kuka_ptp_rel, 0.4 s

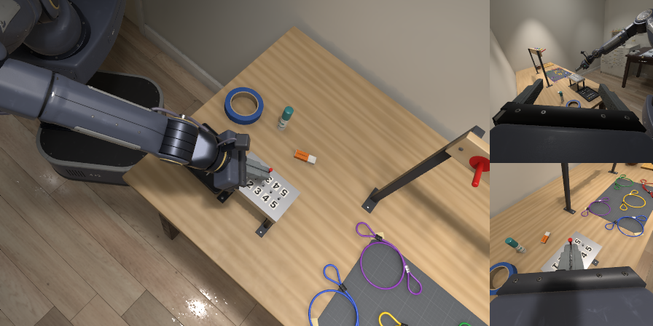R joints 70 42 49 94 141 -5 -23, 586 -464 187, 80 6 -59, 9 -100 2, 2. L joints 13 8 -2 126 79 69 29, 404 96 389, 35 -93 -7, -92 -33 -23, 110. Torso joints 527. Camera 465 -758 899, 10 40 -91, 99 7 14

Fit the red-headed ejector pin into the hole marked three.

R: PTP_REL {A1 0.55, A2 1.69, A3 -0.46, A4 0.64, A5 -0.31, A6 3.70, A7 0.16}
R: GRIP(0.0)
